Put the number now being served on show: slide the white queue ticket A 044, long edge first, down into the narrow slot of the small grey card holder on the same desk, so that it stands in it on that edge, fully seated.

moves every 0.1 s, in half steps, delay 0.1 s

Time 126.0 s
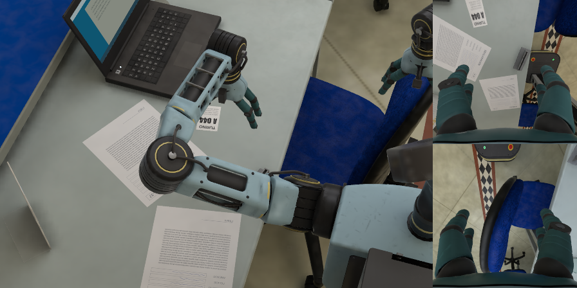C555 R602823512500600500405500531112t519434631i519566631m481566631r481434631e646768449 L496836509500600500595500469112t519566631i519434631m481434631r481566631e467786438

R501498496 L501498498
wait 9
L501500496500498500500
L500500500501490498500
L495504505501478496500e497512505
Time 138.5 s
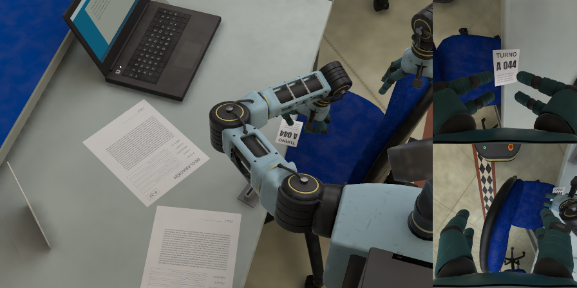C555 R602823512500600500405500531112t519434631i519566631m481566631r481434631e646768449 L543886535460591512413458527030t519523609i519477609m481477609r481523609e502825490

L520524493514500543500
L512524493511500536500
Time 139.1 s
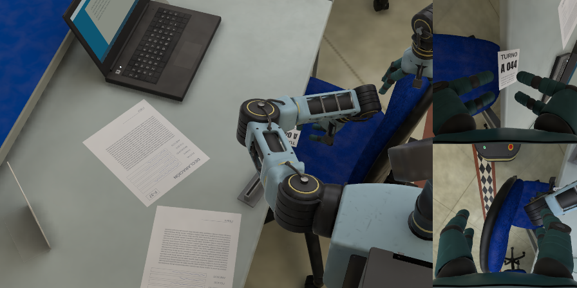C555 R602823512500600500405500531112t519434631i519566631m481566631r481434631e646768449 L545891534437575518428434522030t519523609i519477609m481477609r481523609e513829493

hold
hold
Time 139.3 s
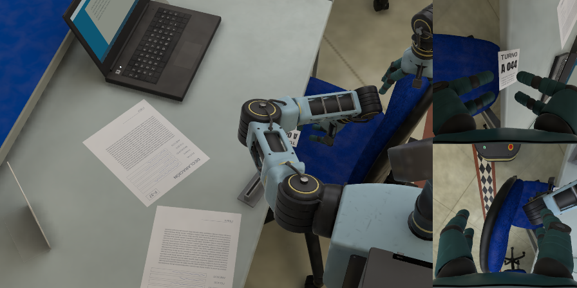C555 R602824512500600500405500531112t519434631i519566631m481566631r481434631e646768449 L545891534436575519429433522030t519523609i519477609m481477609r481523609e514829493

hold
L501508498
L499520498
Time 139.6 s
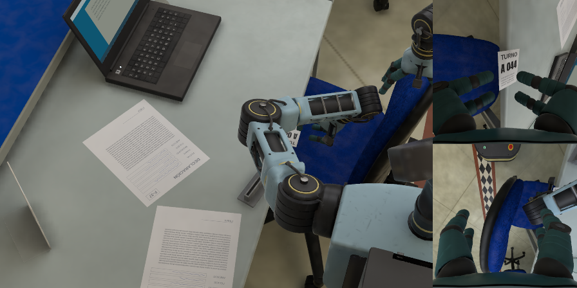C555 R602823512500600500405500531112t519434631i519566631m481566631r481434631e646768449 L545891534436575519429433522030t519523609i519477609m481477609r481523609e514829493

L494532498
L487538501
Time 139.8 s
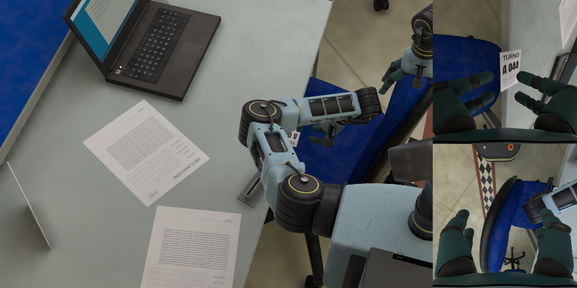C555 R602823512500600500405500531112t519434631i519566631m481566631r481434631e646768449 L545894534436574518429433522030t519523609i519477609m481477609r481523609e514830493

L478538505502502499500
L471534507
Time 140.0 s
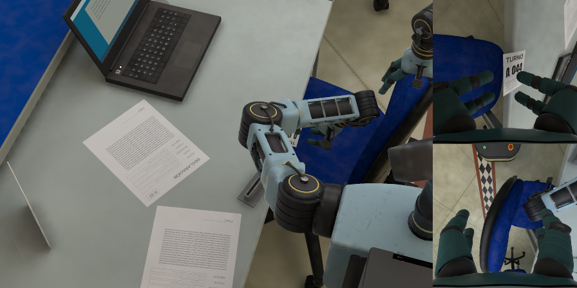C555 R602824512500600500405500531112t519434631i519566631m481566631r481434631e646768449 L544897535436574519429433522030t519523609i519477609m481477609r481523609e514831492

L469524506
L474514505
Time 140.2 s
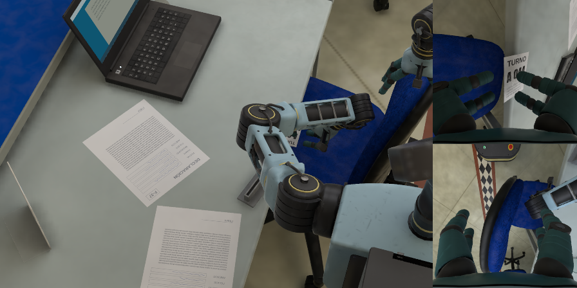C555 R602824512500600500405500531112t519434631i519566631m481566631r481434631e646768449 L541900536436575519429433522030t519523609i519477609m481477609r481523609e512832492

L482506504
hold
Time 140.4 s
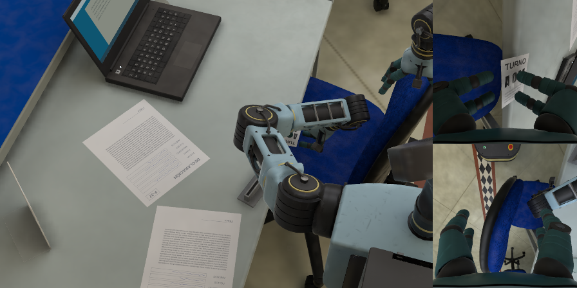C555 R602824512500600500405500531112t519434631i519566631m481566631r481434631e646768449 L539901536436575520429433522030t519523609i519477609m481477609r481523609e511832491

hold
hold
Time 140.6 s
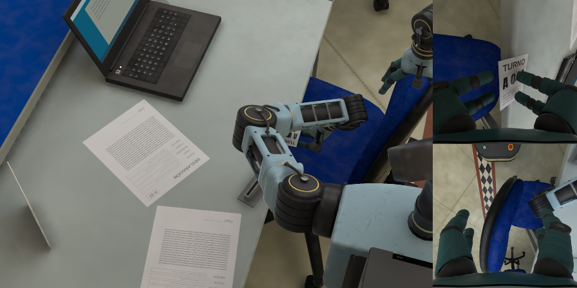C555 R602824512500600500405500531112t519434631i519566631m481566631r481434631e646768449 L538901536436575520429434522030t519523609i519477609m481477609r481523609e511832491

hold
L499498498502500501500t500495500i500505500m500505500r500495500
L496496499501500502500
L494496498t500495500i500505500m500505500r500495500
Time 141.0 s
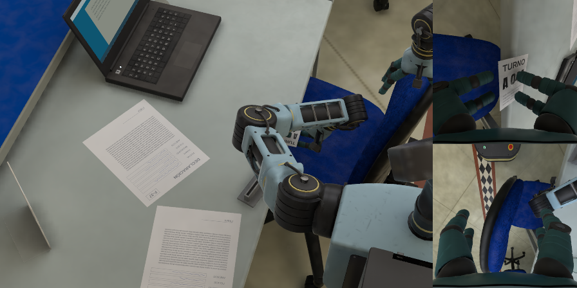C555 R602824512500600500405500531112t519434631i519566631m481566631r481434631e646768449 L538901536436575520429433522025t519521609i519479609m481479609r481521609e511832491

L494496500t500495500i500505500m500505500r500495500
L496496499t500495500i500505500m500505500r500495500
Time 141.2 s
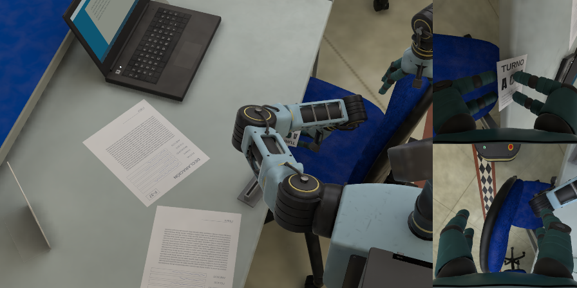C555 R602824512500600500405500531112t519434631i519566631m481566631r481434631e646768449 L538901536436574520429433522020t519518609i519482609m481482609r481519609e510832491

L498494499t500495500i500505500m500505500r500495500
L499492498t500495500i500505500m500505500r500495500
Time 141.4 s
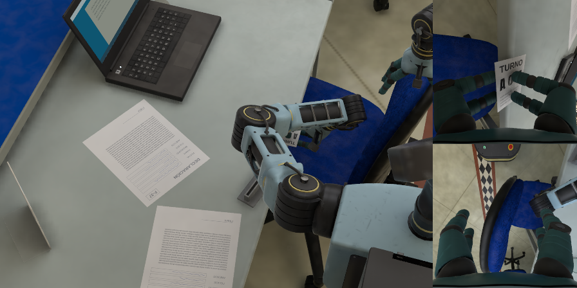C555 R602824512500600500405500531112t519434631i519566631m481566631r481434631e646768449 L537900537436574520429433522013t519515609i519485609m481485609r481516609e510831491

L498488499t500495500i500505500m500505500r500495500
L498482499t500495500i500505500m500505500r500495500
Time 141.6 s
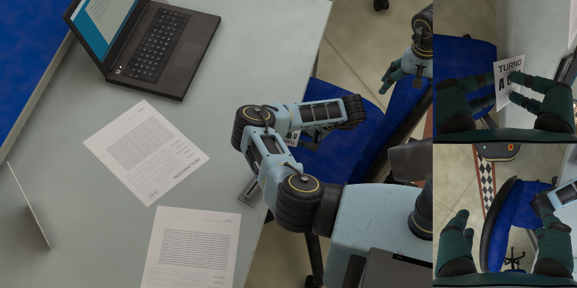C555 R602824512500600500405500531112t519434631i519566631m481566631r481434631e646768449 L537900537436574520429433522008t519512609i519488609m481487609r481513609e510831491

L497476497t500495500i500505500m500505500r500495500
L494462492499502498500t500495500i500505500m500505500r500495500
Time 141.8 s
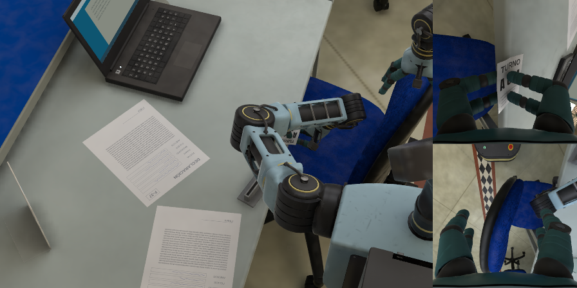C555 R602824512500600500405500531112t519434631i519566631m481566631r481434631e646768449 L537899537436574520429433522002t519509609i519491609m481490609r481510609e509830491

L488448484498504493500i500505500m500505500r500495500
L476432467494508482500t500499499i500502498m500501499r500499499e428456481
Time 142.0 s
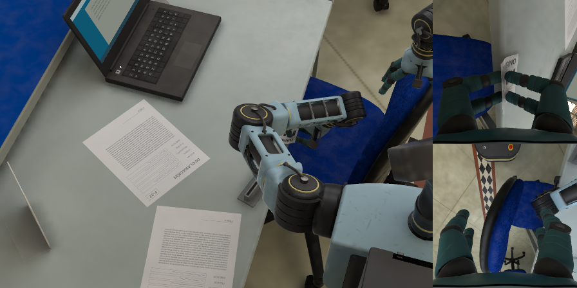C555 R602824512500600500405500531112t519434631i519566631m481566631r481434631e646768449 L536895536437575520429433522000t519506610i519493610m481493609r481507609e506829491

L465422445491512473500t500498497i500504496m500503497r500497497
L457424429486514465500t500496495i500507493m500506494r500494494
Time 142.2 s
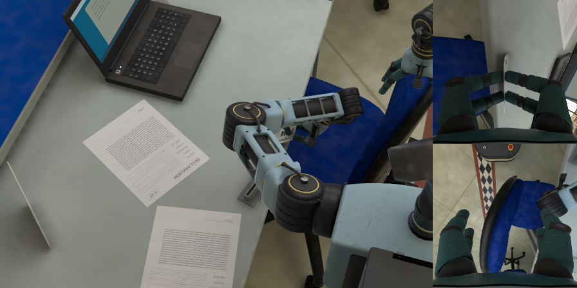C555 R602824512500600500405500531112t519434631i519566631m481566631r481434631e646768449 L534890534441578521426438525000t519506610i519493610m481493609r481507609e498824488

L455434420484516460500
L454448417482518460500i500506495
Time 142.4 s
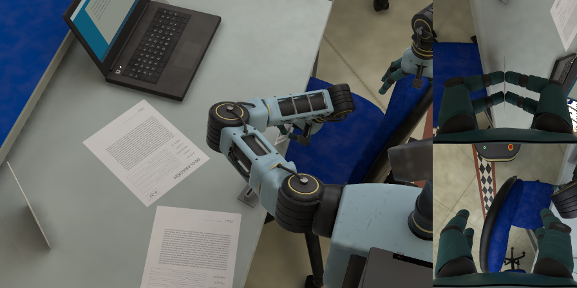C555 R602823512500600500405500531112t519434631i519566631m481566631r481434631e646768449 L531884528451585520421447531000t519506608i519494608m481494608r481506608e488820482

L456456416479518461500t500497498i500506496m500505497
L456466414479518461500r500495497
